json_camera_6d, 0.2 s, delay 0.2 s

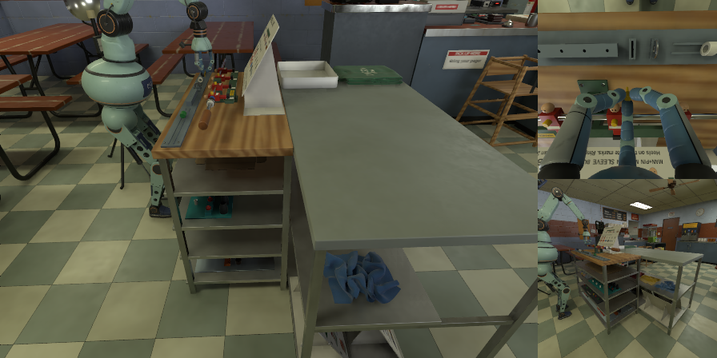R -315 -533 1482, 0 83 56, 47 -50 73, 7, tips 0 -11 146, 11 6 146, -10 6 146. Base. Camera 1332, 0 -83 -56
{"arm": {"position": [-0.315, -0.533, 1.482], "rotation": [-0.880, -0.265, 0.394, 0.475, -0.495, 0.727], "gripper": 0.007, "thumb": [0.000, -0.011, 0.146], "index": [0.011, 0.006, 0.146], "middle": [-0.010, 0.006, 0.146]}, "base": [0.000, 0.000, 0.000]}

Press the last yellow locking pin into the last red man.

{"arm": {"position": [-0.269, -0.598, 1.532], "rotation": [-0.880, -0.267, 0.393, 0.475, -0.501, 0.724], "gripper": 0.000, "thumb": [0.000, -0.003, 0.142], "index": [0.000, 0.000, 0.140], "middle": [0.001, -0.001, 0.139]}, "base": [0.000, 0.000, 0.000]}
